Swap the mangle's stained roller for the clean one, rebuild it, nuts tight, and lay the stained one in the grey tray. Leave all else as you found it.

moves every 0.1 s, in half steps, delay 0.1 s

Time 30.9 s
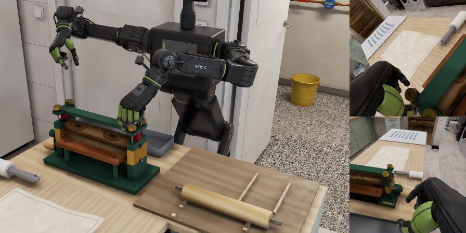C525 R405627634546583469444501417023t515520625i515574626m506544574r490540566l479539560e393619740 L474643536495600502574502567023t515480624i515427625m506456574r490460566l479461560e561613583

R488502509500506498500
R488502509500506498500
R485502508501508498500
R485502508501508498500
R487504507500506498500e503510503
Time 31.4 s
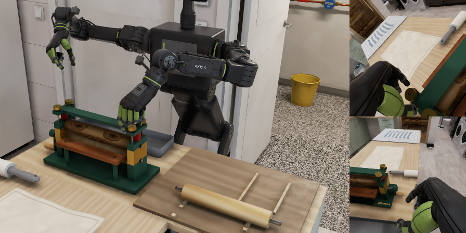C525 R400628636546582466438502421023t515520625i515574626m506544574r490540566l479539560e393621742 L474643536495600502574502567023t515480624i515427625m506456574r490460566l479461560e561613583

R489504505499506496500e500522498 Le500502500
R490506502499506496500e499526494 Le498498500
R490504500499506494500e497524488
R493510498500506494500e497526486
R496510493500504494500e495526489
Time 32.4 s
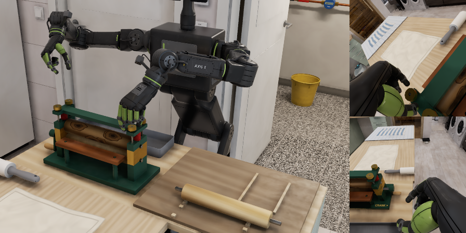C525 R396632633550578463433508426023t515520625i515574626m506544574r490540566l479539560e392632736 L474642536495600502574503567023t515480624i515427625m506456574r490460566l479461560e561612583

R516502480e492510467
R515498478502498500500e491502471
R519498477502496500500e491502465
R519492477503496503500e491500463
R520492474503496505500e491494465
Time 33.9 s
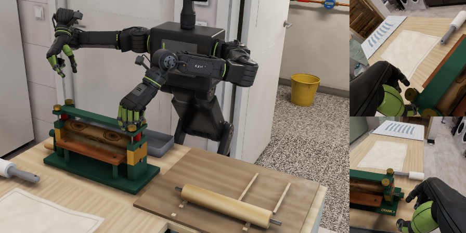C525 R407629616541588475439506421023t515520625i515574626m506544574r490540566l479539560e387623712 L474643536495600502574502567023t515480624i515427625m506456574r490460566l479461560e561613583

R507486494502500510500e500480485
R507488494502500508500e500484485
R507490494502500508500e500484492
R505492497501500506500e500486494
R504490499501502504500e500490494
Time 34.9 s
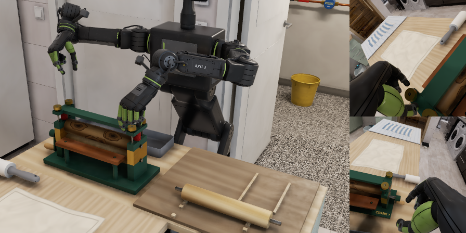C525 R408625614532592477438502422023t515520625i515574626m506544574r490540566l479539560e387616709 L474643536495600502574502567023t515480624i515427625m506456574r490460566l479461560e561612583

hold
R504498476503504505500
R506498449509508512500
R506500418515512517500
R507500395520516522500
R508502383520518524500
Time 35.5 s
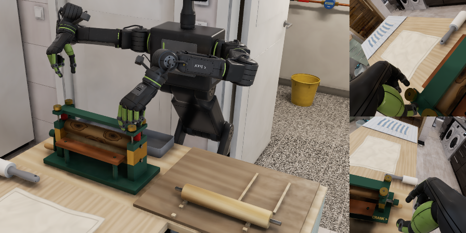C525 R408626601523596483433503426023t515520625i515574626m506544574r490540566l479539560e390612688 L474643536495600502574502567023t515480624i515427625m506456574r490460566l479461560e561612583

R508500385521518526500e566456366
R506502402518516522500
R505506422513514519500
R502524444508510515500
R501538463504506509500
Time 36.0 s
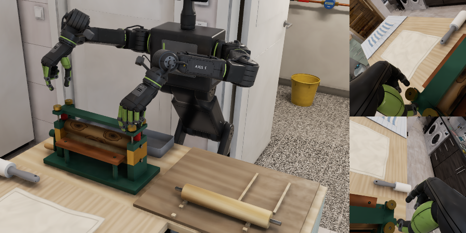C525 R408628574503600498422501437023t515520625i515574626m506544574r490540566l479539560e407605660 L474643536495600502574503567023t515480624i515427625m506456574r490460566l479461560e562612583

R498542482503504505500
R499538494500502502500
R500520502
hold
hold
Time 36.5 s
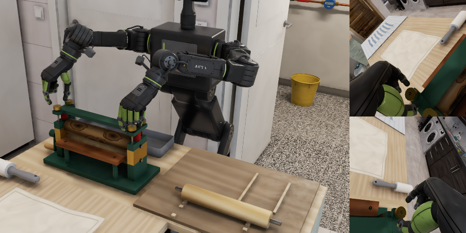C525 R408637571499600500421500439023t515520625i515574626m506544574r490540566l479539560e408608658 L474643536495600502574502567023t515480624i515427625m506456574r490460566l479461560e562612583

hold
R499510502 L500498502497506495500
R496524501 L499500502495512489500
R496528501 L499498502496510491500
R497522503
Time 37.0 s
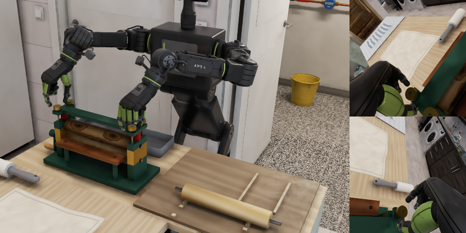C525 R407640570500600500421500439023t515520625i515574626m506544574r490540566l479539560e407611658 L474643536500600500578500563023t515480624i515427625m506456574r490460566l479461560e559611583

R499510504
hold
hold
L500498502
R499498502
R480498503 L496500501
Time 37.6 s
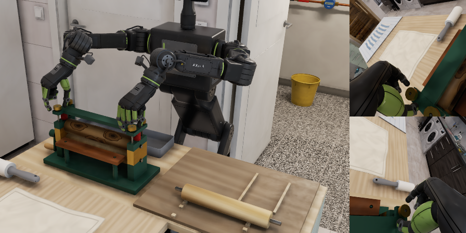C525 R407643571500600500421500439023t515520625i515574626m506544574r490540566l479539560e406611659 L474643536501600499578500562023t515480624i515427625m506456574r490460566l479461560e559611583

R460498504e495496505 L496498499500502502500
R455500495 L496498501
R460498481
R480498468t501506500
R500498461t503507499 L500500500
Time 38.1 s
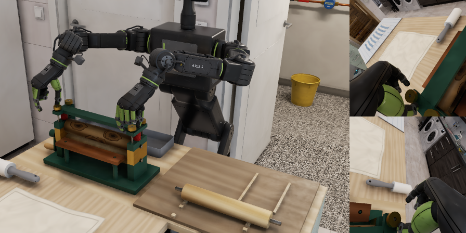C525 R397643569500600501421500439028t512516625i515574626m506544574r490540566l479539560e408611657 L473643536500600499579501562023t515480624i515427625m506456574r490460566l479461560e558612583

R523496468t505507499 L484498504
R541496482 L469498508
R546496503t506499501 L465496499
R541498523t504495501 L465496484t501495499
R523500535t502492502 L480496468t499492499
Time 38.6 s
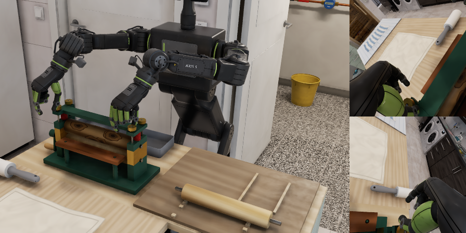C525 R404642564499600500421499439015t518529623i515574626m506544574r490540566l479539560e411611654 L467643535500600500579500562030t517486625i515427625m506456574r490460566l479461560e550611584

R504500540t498491501 L499496461t497491499
R483498533t496491501 L523496468t494492499
R468498520502502500500t493494500e486494518 L538498480t493497499
R463498501t492499500e499494504 L546500501t493501500
R467496483t492505500 L540500521t495505501
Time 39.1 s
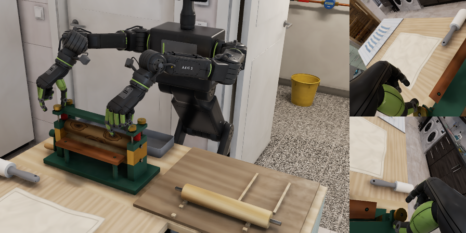C525 R402643570500600500421500439032t518511625i515574626m506544574r490540566l479539560e406610659 L469642528500600500579501562015t516471623i515427625m506456574r490460566l479461560e550612584

R483498471t496510500 L525502535t498509502
R500498465t501513500 L506502542t501511502
R519498470t506512500 L484500535t504510502
R535498483t510508500 L468498520t507505501
R542498502t510501500 L463496501t508501501
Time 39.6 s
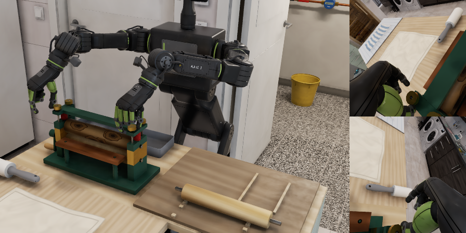C525 R399642564500600501421500439017t508527623i515574626m506544574r490540566l479539560e412610653 L471643535500600499579500562028t509485624i515427625m506456574r490460566l479461560e555612584

R540500519t509495501 L467496483t508495500
R525500533t505490502 L481496472t505490499
R508500539t501486502 L498496466t500487499
R485500532t496486502 L519496470t495488499
R468500522t492489501 L536496481t492490499e519496495
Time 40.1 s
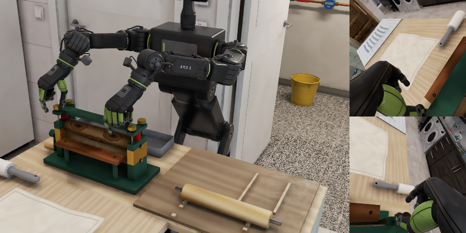C525 R405642569500600500421500439021t525523624i515574626m506544574r490540566l479539560e407611658 L465643530500600500579500562025t526482624i515427625m506456574r490460566l479461560e546612585

R464500503t491496500 L543498498t490496500
R468498485t490503500 L541500517t489504501
R483498471t493509500 L529504532t490511502
R499496465t499513500 L514502538t493519504
R522496472t504513500 L491504537t499525505
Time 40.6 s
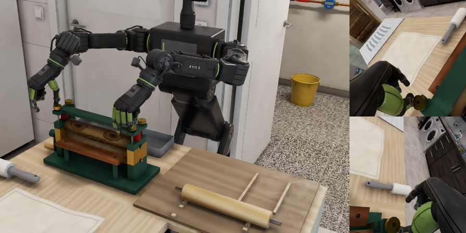C525 R397643566500600501420501439032t506512624i515574626m506544574r490540566l479539560e409611655 L472642532499600499578501562003t508459619i515427625m506456574r490460566l479461560e556612583

R537496484t509510500 L474504529t505529505
R545496505t510503500 L467506515t509529505
R541498523t509496501 L467508500t518527504
R523500535t506491502e485498514 L476510487t523520504
R504500540t501488502 L491510480t525512503
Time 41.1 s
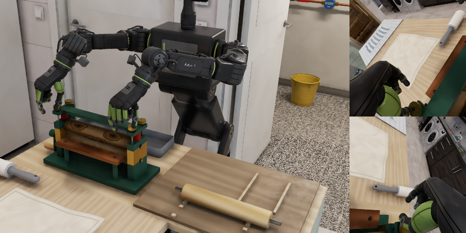C525 R406642565500600500421500439014t519530623i515574626m506544574r490540566l479539560e409610655 L467641532500600499579500562030t498487622i515427625m506456574r490460566l479461560e548611585

R481500533t498489501 L508510484t528504502
R466500521t494492501 L523512492t526498501
R461500501t493497500 L529512507t523495501
R463500484t492503500 L527514526t518494500
R476500471t495509499 L514512538t513493500e546504493
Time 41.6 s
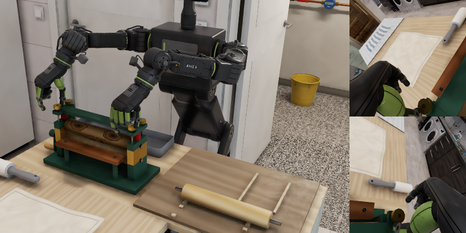C525 R400642570500600501421500439035t516508625i515574626m506544574r490540566l479539560e407611658 L472641529501600499579500561034t521491625i515427625m506456574r490460566l479461560e553612584

R493500465t499514500 L497504538t509490499
R517498469t505515500 L484498527t492493500
R536496481t509512500 L475498515t488496500
R546498501t511505500 L471498499t486498500
R544498520t511498501 L475496484t490499500
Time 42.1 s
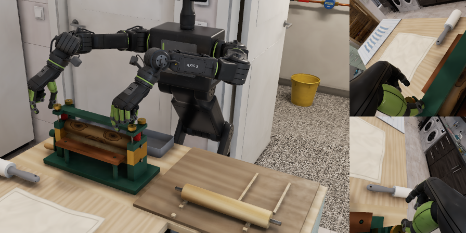C525 R401642563500600501421500439013t510530622i515574626m506544574r490540566l479539560e411611653 L467643535500600500579500562024t522481625i515427625m506456574r490460566l479461560e552611584

R529500534t508490502 L487496474t494499500
R510500541t502485503e476498527 L502496468t494498500
R488500534t496483503 L522496472t492498499
R470500522t492486502 L537498483
R462500503t491493501 L544502502t492504500
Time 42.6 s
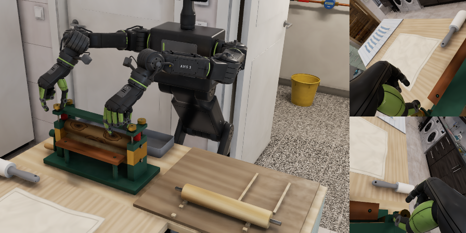C525 R404642569500600500421500439027t526517625i515574626m506544574r490540566l479539560e406610659 L466642529500600500579501562017t518474624i515427625m506456574r490460566l479461560e548611585

R464500486t490501500 L538504521t494508501
R481498472t493509499 L523502533t498511501
R500498465t499513499 L505502538t501511501
R521498470t503511500 L485500533t505508501
R537498483t507506500 L472498519t507503501
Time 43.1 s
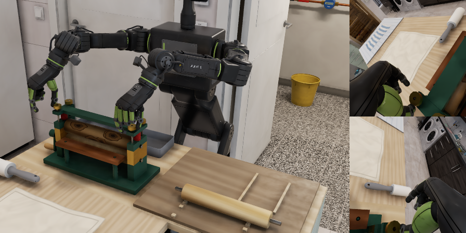C525 R398642565500600501421501439023t508520623i515574626m506544574r490540566l479539560e411610654 L472642534500600499579501562026t508483624i515427625m506456574r490460566l479461560e556612583

R542498504t507500501 L468496502t506499501
R540500521t506494501 L469496485t506495501
R523500535t502490502 L481496472t504490500
R501500539t499490502 L496496466t500485500
R481500530t497494501 L517498469t495483499
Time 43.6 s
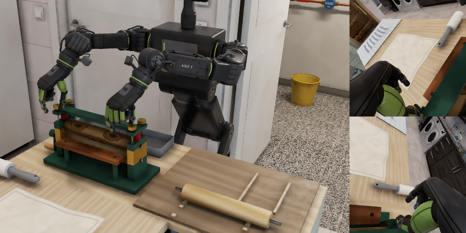C525 R406642568500600500421500439023t519521624i515574626m506544574r490540566l479539560e408611657 L465642532500600500579500562033t523490625i515427625m506456574r490460566l479461560e546611585

R471500516t497498500 L535500477t492486499
R470498495 L548502492t490491499e541498490
R474496480t499504500e512494489 L547502513t488500499
R491496471t501504500 L539502533t489508501
R507494469t503505500 L528502545t491517503
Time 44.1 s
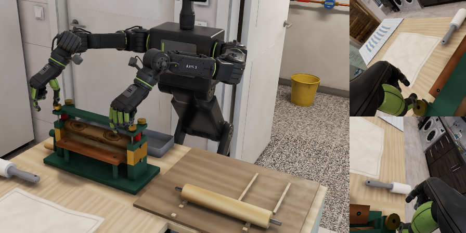C525 R397642568500600501420501439027t512517625i515574626m506544574r490540566l479539560e408610657 L471642531500600499578501562002t516459619i515427625m506456574r490460566l479461560e556611583

R525496477 L518502539t497525506
R539494490t505499500 Lt502531507
R539496507 Lt507527504
R534500522t501493501 Lt507508501
R524500537t499493501 Lt506496500
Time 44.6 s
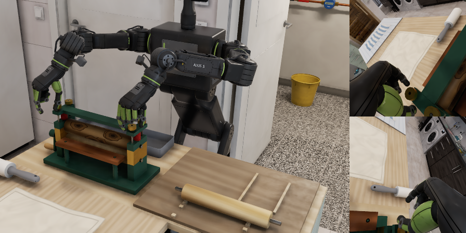C525 R404642564500600500421500439020t518524624i515574626m506544574r490540566l479539560e411610654 L474642536500600499579501562031t510488625i515427625m506456574r490460566l479461560e560612583

R513500544t497494500 Lt503492500
R506498532t497497500
Rt498501500 Lt501497500
hold
hold
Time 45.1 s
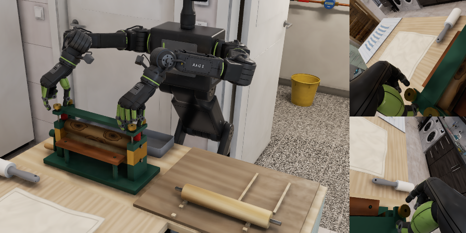C525 R406642571500600500421500439025t515518625i515574626m506544574r490540566l479539560e407611658 L473642536500600499579500562024t515481625i515427625m506456574r490460566l479461560e559612583

Lt500499500
hold
R490496502 L499496502
R470496503 L498496499
R459498500 L498496499
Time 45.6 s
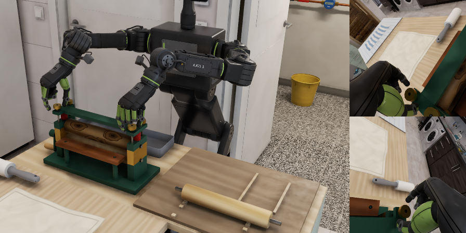C525 R405642570500600500421500439024t515520625i515574626m506544574r490540566l479539560e406611659 L473642536500600500579500562023t515480625i515427625m506456574r490460566l479461560e559611583

R462498489 L498498500
R475498475t502505500
R493498465t503505500e530492470
R514498466t504503500 L494498501
R532496478 L477498506
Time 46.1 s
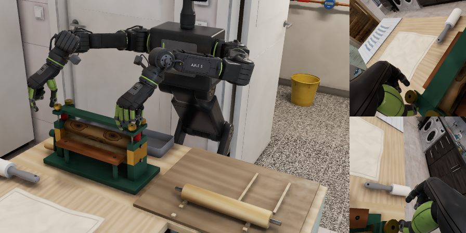C525 R397642565500600501421501439021t513523624i515574626m506544574r490540566l479539560e411610654 L472642535500600499579500562024t515480625i515427625m506456574r490460566l479461560e557611583

R540498496t504498500 L466498502
R539498515t502495500 L463496491
R526500529t499493500 L472496478t500492499
R509500535t498495500 L485496467t498487498
R492500533500500500500t496497500 L507498463t495486498
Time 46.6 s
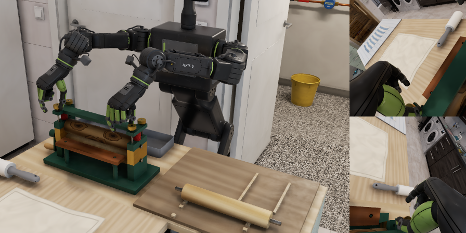C525 R406641567500600500421500439024t519520624i515574626m506544574r490540566l479539560e409611656 L465642533500600500579500562029t520486625i515427625m506456574r490460566l479461560e546611585

R477498522 L530500472t492489498
R470498505t497502500 L543500489t492496499
R470498489t498504500 L544500510t494502500
R480496476t501506500 L532500527t496506501
R494496468t503505500 L516500537t499510502
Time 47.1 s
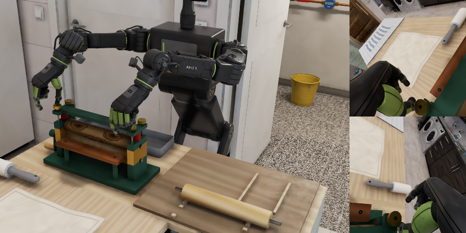C525 R398642569500600501421500439026t511517624i515574626m506544574r490540566l479539560e407611658 L471642530500600499579501562011t511468621i515427625m506456574r490460566l479461560e554612584

R513496470t505504500 L497500538t502512503
R530498478t506501500 L477500531t506510502
R536498495t504497501e515494486 L465498515t508505502
R534498514t502495501e499494502 L461498493t508499501
R524498529t499494501 L469496477t505494500
